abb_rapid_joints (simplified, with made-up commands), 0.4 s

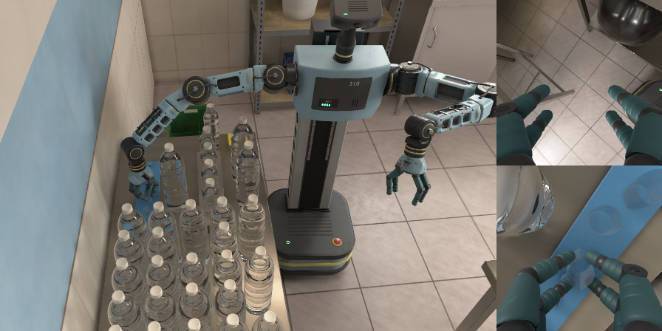R joints 47 87 -92 44 133 -60 -8, 270 -717 47, 11 9 -99, 65 -76 0, 11, tips 19 -12 130, 19 15 130, -19 16 130, -19 -14 130. L joints 104 55 -95 122 79 -78 109, 486 159 294, 41 -7 -91, -70 -66 -27, 71, tips 19 43 131, 19 -44 131, -19 -44 131, -19 44 131. Torso joints 681. Base. Camera 1386 -366 1371, -69 2 -72, 2 100 1
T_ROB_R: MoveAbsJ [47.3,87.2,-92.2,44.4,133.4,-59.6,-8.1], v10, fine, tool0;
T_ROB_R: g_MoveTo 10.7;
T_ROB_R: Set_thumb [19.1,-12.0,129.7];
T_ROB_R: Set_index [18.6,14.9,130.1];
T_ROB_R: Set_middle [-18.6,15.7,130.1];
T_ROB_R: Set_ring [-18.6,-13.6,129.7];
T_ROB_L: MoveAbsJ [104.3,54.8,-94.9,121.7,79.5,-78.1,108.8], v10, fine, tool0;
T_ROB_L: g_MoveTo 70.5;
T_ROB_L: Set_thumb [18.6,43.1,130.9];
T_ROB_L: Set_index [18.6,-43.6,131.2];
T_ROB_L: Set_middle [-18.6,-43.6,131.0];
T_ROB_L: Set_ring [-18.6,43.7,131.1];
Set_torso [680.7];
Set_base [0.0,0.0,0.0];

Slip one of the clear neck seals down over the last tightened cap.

T_ROB_R: MoveAbsJ [53.8,100.7,-80.3,60.6,116.8,-67.7,3.6], v200, fine, tool0;
T_ROB_R: g_MoveTo 0.0;
T_ROB_R: Set_thumb [19.0,-5.1,126.9];
T_ROB_R: Set_index [18.6,2.9,125.1];
T_ROB_R: Set_middle [-18.6,3.7,125.2];
T_ROB_R: Set_ring [-18.6,-3.6,125.7];
T_ROB_L: MoveAbsJ [104.3,54.9,-94.9,121.7,79.4,-78.1,108.8], v10, fine, tool0;
T_ROB_L: g_MoveTo 70.1;
T_ROB_L: Set_thumb [18.6,42.9,130.9];
T_ROB_L: Set_index [18.6,-43.3,131.2];
T_ROB_L: Set_middle [-18.6,-43.2,131.0];
T_ROB_L: Set_ring [-18.6,43.5,131.0];
